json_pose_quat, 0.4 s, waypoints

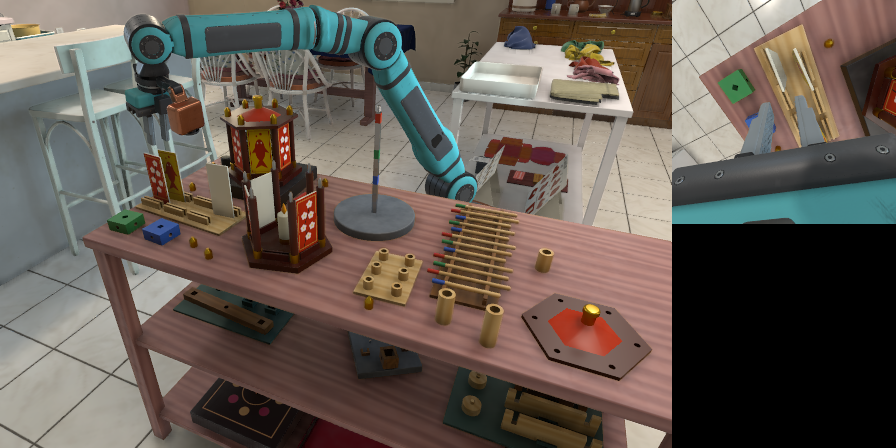R 725 -609 959, -5 -18 -98, -96 29 0, 26. Camera 1522 172 1336, -79 -33 -51, -38 93 0
{"arm": {"position": [0.725, -0.609, 0.959], "rotation": [0.075, 0.593, -0.800, 0.055], "gripper": 0.026}}

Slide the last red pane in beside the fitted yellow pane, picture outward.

{"arm": {"position": [0.719, -0.647, 0.935], "rotation": [0.080, 0.649, -0.754, 0.067]}}
